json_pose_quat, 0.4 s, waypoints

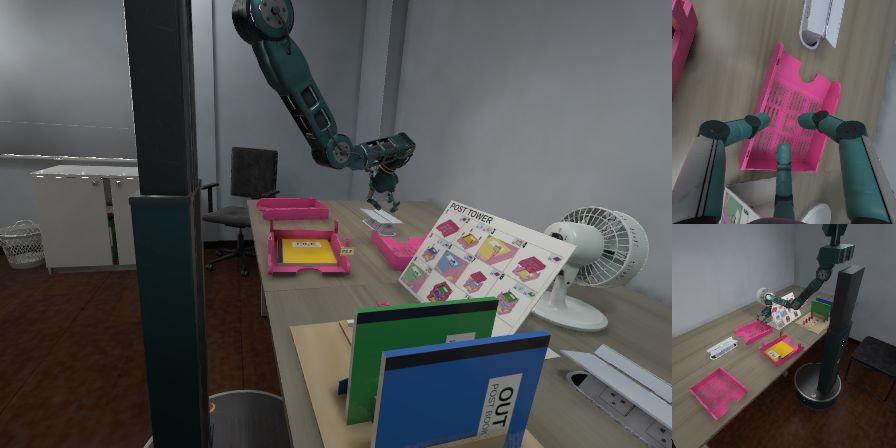R 537 273 952, 37 40 -84, 92 -27 28, 40, tips 0 -28 153, 25 14 152, -25 14 153. Base. Camera 29 -840 1211, 27 92 -27, 96 -26 7
{"arm": {"position": [0.537, 0.273, 0.952], "rotation": [0.039, -0.747, -0.601, -0.280], "gripper": 0.040, "thumb": [0.000, -0.028, 0.153], "index": [0.025, 0.014, 0.152], "middle": [-0.025, 0.014, 0.153]}, "base": [0.000, 0.000, 0.000]}

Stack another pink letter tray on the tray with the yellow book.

{"arm": {"position": [0.542, 0.278, 0.848], "rotation": [0.037, -0.742, -0.606, -0.286]}}
